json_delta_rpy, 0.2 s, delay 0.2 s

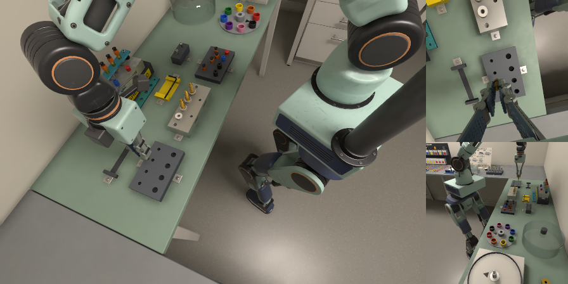R 260 471 971, 0 1 -100, -91 -41 -1, 9. Camera -26 465 1430, 35 -27 -90, -68 -73 -5

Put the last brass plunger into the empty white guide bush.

{"arm": {"position": {"x": 15.8, "y": -42.3, "z": -0.9}, "grip": 0.00}}
